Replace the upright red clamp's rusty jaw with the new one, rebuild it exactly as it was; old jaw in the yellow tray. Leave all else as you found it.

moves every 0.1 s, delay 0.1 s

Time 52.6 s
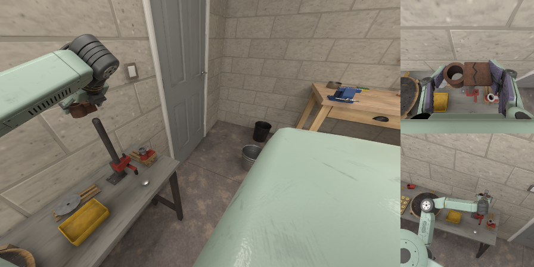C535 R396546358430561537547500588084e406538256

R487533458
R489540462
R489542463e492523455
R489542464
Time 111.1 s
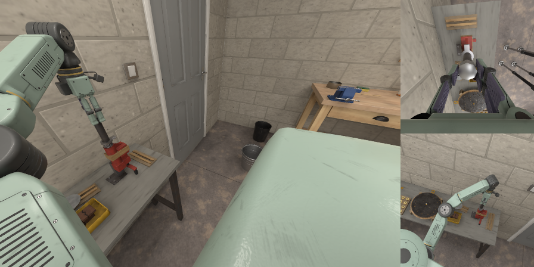C535 R398559364500600500579500438036e420536285

R502500500500527500500
R502500500500522500500
R502500500500515500500
R500500500500497500500
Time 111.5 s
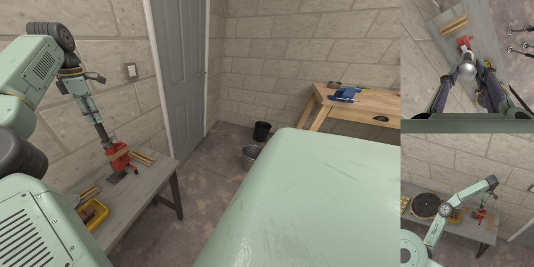C535 R398559364499600500558501418036e419537285

hold
hold
hold
hold
R500500499500506500500
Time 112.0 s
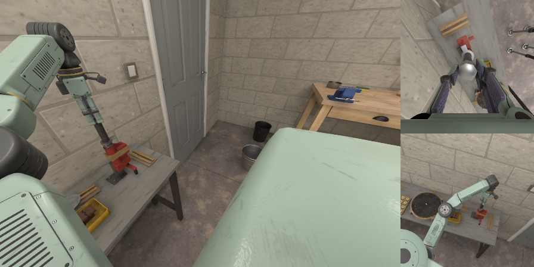C535 R398559364499600501562501422036e419537285

R500500499500513500500
R500500499500518500500
R500500499500518500500
R500500499499513499500
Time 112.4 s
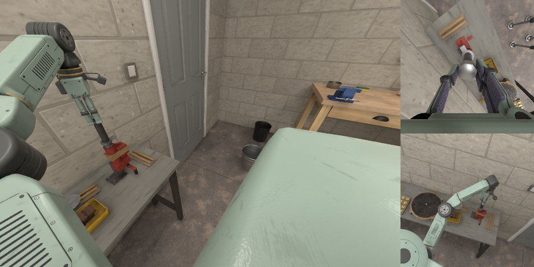C535 R398559364499600501546502411036e419537285

hold
hold
hold
R500500499499501500516
hold
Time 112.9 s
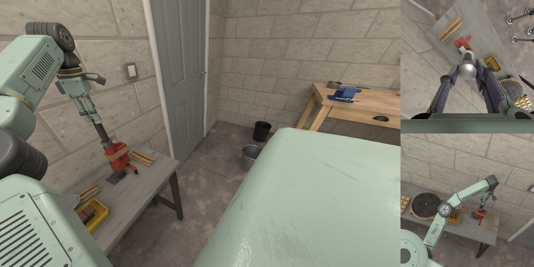C535 R398559364500600501542501409036e419537285

hold
hold
hold
hold
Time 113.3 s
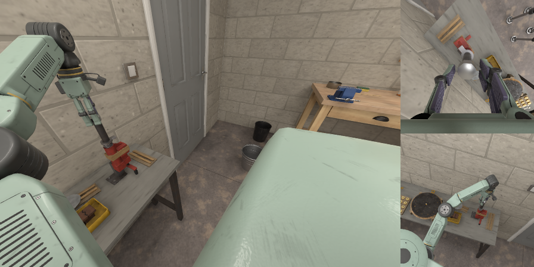C535 R398559364500600500541500409052e419537285

R503498502
R509496504
R519494505
R531492503
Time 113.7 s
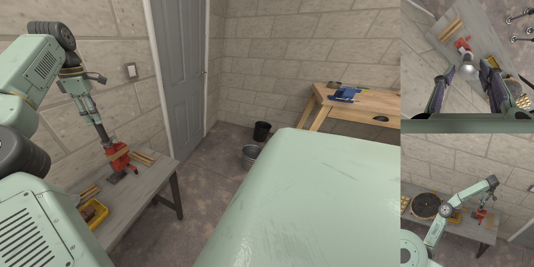C535 R400558365500600500541500409052e420536286

R538492494500500500538
R539495480
R537498470
R535499467
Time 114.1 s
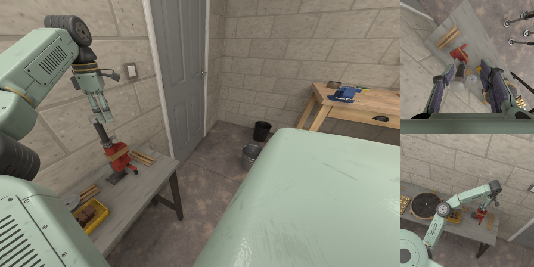C535 R413556362499600500541501409059e418534281

R531499471
R522500479
R512500488
hold
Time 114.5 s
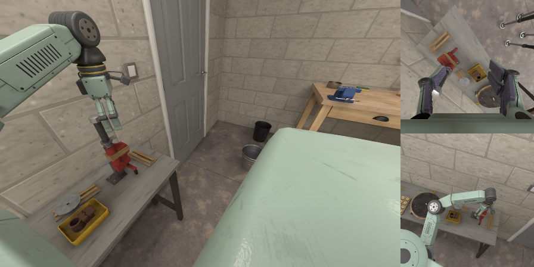C535 R426556350499600501541501409090e413532269

R501500499
hold
hold
hold
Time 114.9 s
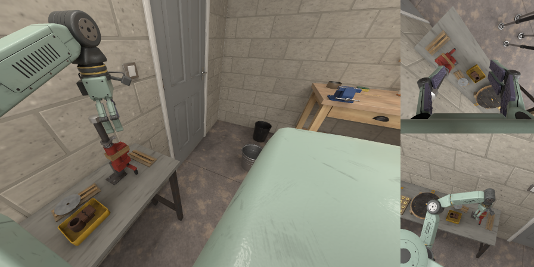C535 R427556349500600500541500409090e413532268

hold
hold
hold
hold
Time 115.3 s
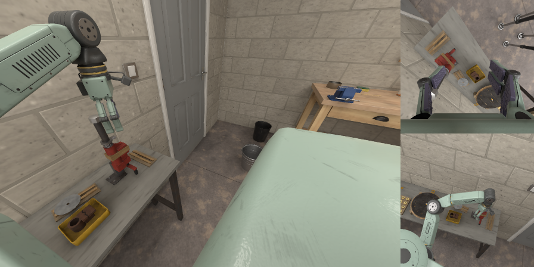C535 R427556349500600500541500409090e413532268

hold
hold
hold
hold
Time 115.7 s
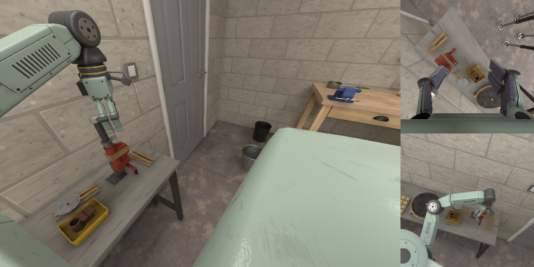C535 R427556349500600500541500409090e413532268

done
